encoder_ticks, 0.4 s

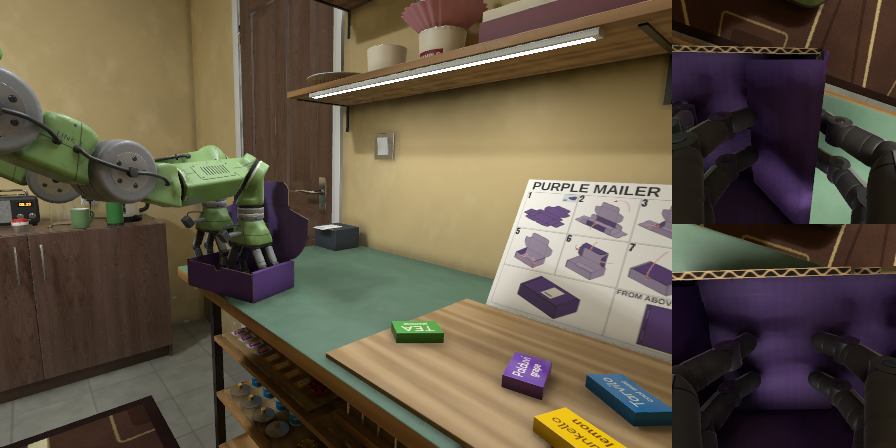R joints -21 17 36 42 39 -116 -48, 561 -16 858, 0 0 -100, -29 96 0, 43, tips 19 -29 147, 18 30 146, -18 29 146, -18 -29 147. L joints -12 -1 48 55 46 -128 -16, 523 104 877, 0 0 -100, -29 96 0, 42, tips 19 29 147, 18 -30 147, -18 -30 147, -18 29 147. Torso joints 762. Base. Camera 159 -803 1136, 63 76 -16, 77 -64 1
1813,2242,2457,2523,2487,731,1505,43,19,-29,147,18,30,146,-18,29,146,-18,-29,147,1912,2040,2597,2670,2569,590,1870,42,19,29,147,18,-30,147,-18,-30,147,-18,29,147,762,0,0,2048

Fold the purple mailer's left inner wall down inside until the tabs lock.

1813,2245,2445,2519,2481,743,1499,45,19,-29,147,18,32,148,-18,29,146,-18,-31,148,1916,2040,2594,2671,2567,593,1864,40,19,27,147,18,-29,148,-18,-29,147,-18,24,147,761,0,0,2048
